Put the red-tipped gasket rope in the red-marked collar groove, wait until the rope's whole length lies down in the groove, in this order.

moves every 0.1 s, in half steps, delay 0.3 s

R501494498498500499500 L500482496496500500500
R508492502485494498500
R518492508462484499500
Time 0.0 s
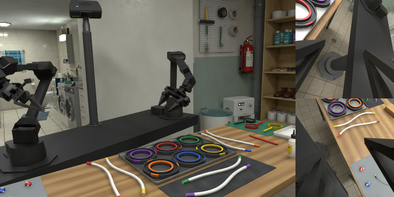C510 R408541437577564506525479405066 L515562522430559461436472572066

R530492513442474497500
R538496518435464497496
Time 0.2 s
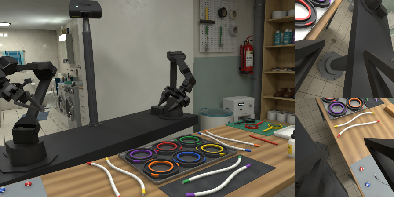C510 R408541437577564506525479405066 L515562522430559461436472572066

R542500520432458498500
R546502520429452498496
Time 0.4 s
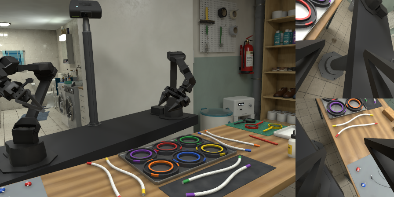C510 R410540438576565501531465411066 L515562522430559461436472572066

R548506521426446496500
R551512520426442496495
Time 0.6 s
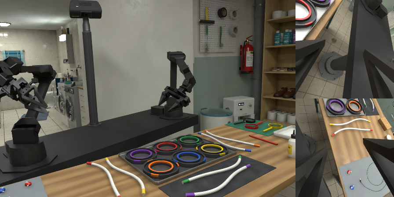C510 R413541439576564498540450423062 L515562522430559461436472572066

R552522521426442496500
R554530518428440497495
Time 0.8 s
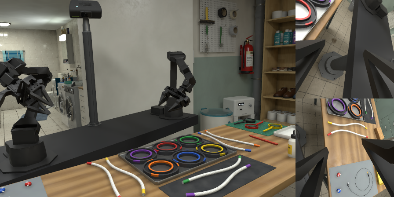C510 R415541441577564496548439436058 L515562522430559461436472572066

R554540518429440498500
R555550513430440501496
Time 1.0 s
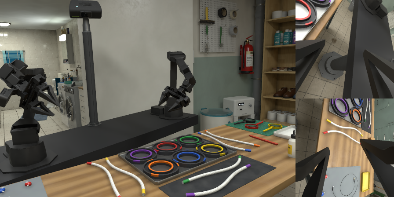C510 R419542442578563496556428459053 L515562522430559461436472572066

R553562512431440504500
R553572512430440506500
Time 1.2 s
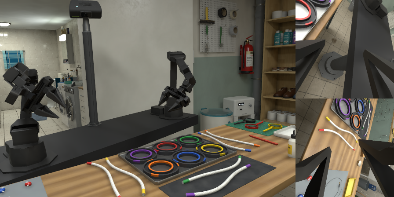C510 R423545444579562497561422485048 L515562522430559461436472572066

R549582512431440511500
R546594508432440514500
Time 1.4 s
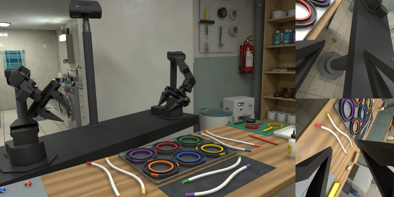C510 R429551445579562499561423518044 L515562522430559461436472572066

R542602508436440519500
R535608504441444522500
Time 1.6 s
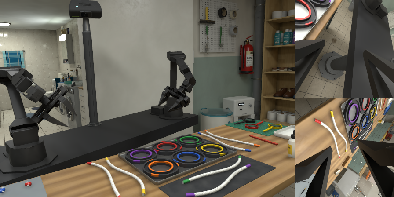C510 R432555446578563500558428537044 L515562522430559461436472572066

R529604503451452525500
R523596500463458525500
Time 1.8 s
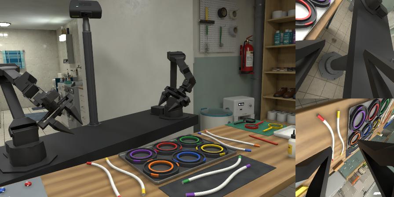C510 R436565447574567501551444565044 L515562522430559461436472572066

R520580498471466522500
R520562493478474518500
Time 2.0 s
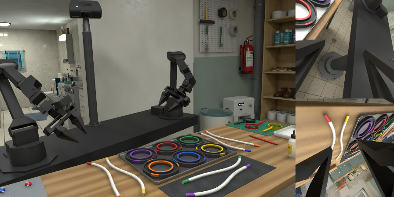C510 R438572447570571501545454577044 L515562522430559461436472572066

R518538492485484510500
R517516491
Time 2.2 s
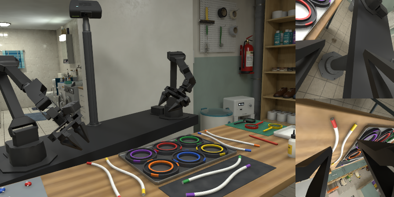C510 R439580447565576501538466586044 L515562522430559461436472572066

R516498493496496500500
hold
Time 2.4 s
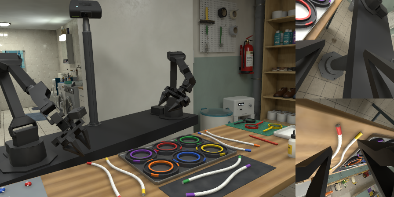C510 R440586447559580502534473590044 L515562522430559461436472572066

hold
R513492498498502496482
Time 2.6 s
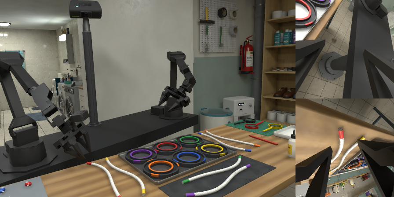C510 R440588447558581501533475591044 L515562522430559461436472572066

R517502498499514497500
R521516500501528498493
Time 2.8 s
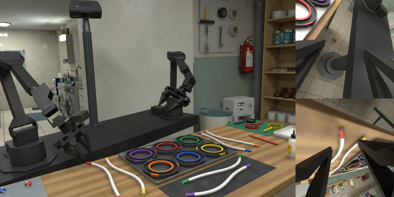C510 R441588446558581501533475591044 L515562522430559461436472572066

R521528503503528499500
R517534503500520500500
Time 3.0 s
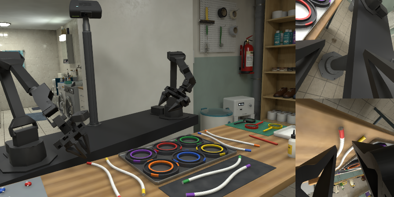C510 R441588446559581500535475590026 L515562522430559461436472572066

R511532502
R505528499
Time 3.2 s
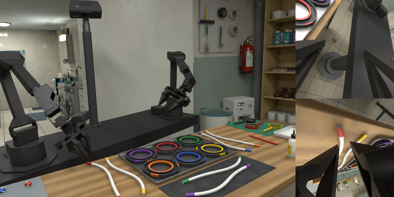C510 R443590446558581496543474586020 L515562522430559461436472572066

R503522499500504500500
R503516499
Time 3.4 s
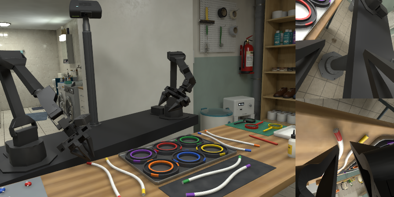C510 R444592446558581493546474585020 L515562522430559461436472572066

R502508501
hold
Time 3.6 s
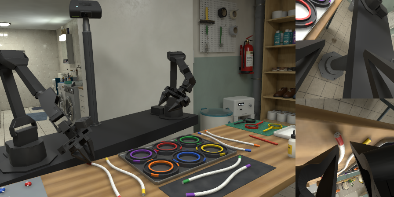C510 R444595446558581493546475585020 L515562522430559461436472572066

hold
R501504503499500502493
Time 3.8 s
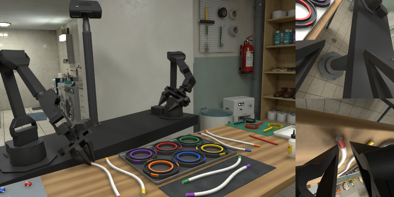C510 R444595446558581492547475585020 L515562522430559461436472572066

hold
hold
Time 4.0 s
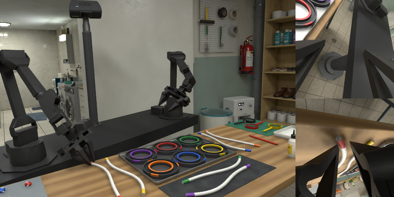C510 R444595446558581492548474584020 L515562522430559461436472572066

hold
R501502505500498500487
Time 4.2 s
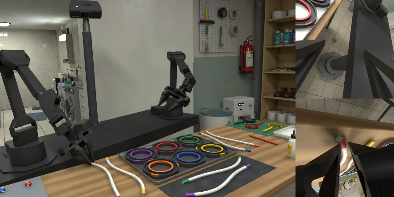C510 R444595446558581491548475584013 L515562522430559461436472572066

hold
hold
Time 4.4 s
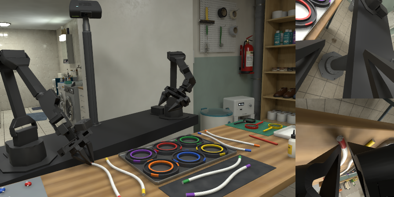C510 R444595446558581491548475584013 L515562522430559461436472572066

hold
R506484501501498498500
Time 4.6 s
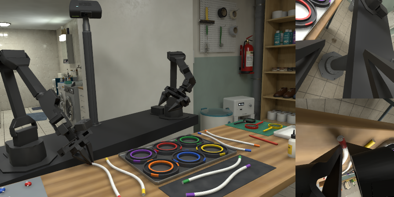C510 R444595446558581491548475584008 L515562522430559461436472572066

R514454496500500493500
R521424491499500490500
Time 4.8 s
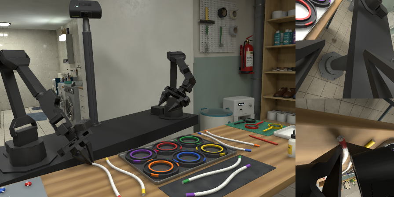C510 R444595446558581491548475584008 L515562522430559461436472572066

R524402486495502488500
R522390482496504491500
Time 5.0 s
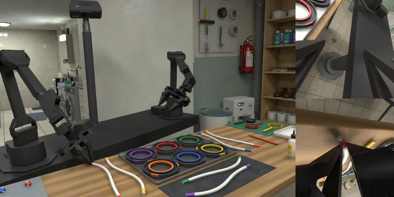C510 R443595446558581492549473583008 L515562522430559461436472572066

R520382481497508494500
R520370477499514495500
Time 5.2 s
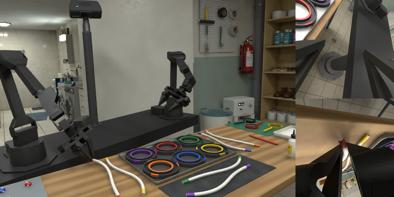C510 R445589446560580492550471582008 L515562522430559461436472572066

R522362474500520493500
R524354470502522492500
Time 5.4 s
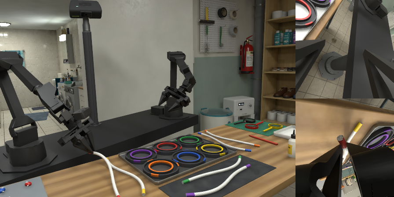C510 R446583446560580492551470580008 L515562522430559461436472572066

R526350467505526491500
R530354464507528492500
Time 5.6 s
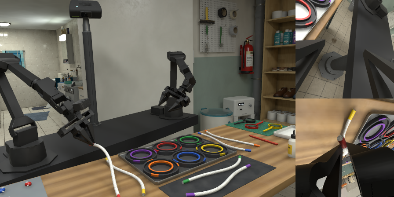C510 R447575444560580490555468577008 L515562522430559461436472572066

R532366461508532493500
R535380460510534494500
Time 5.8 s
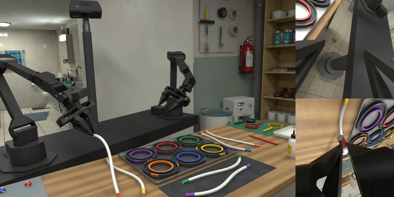C510 R449562441559579487561466571008 L515562522430559461436472572066

R537392464511534493500
R537402468510534490500
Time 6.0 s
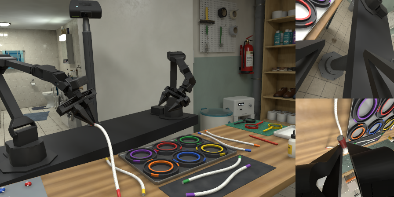C510 R451552439559579484567463564008 L515562522430559461436472572066

R537412475509534489500
R537424484510534487500
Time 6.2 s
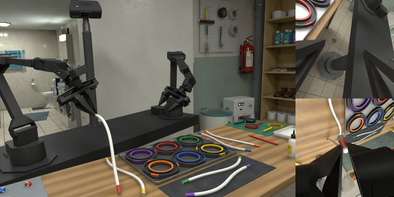C510 R453547437558580482572461558008 L515562522430559461436472572066

R536436493510532487500
R534440501510530487500
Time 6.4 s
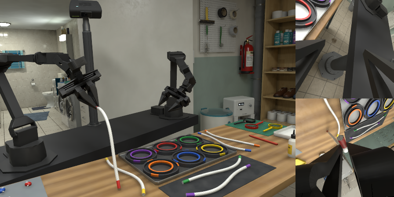C510 R456539433557579478578457546008 L515562522430559461436472572066

R535440511509530489500
R541434528507528488500
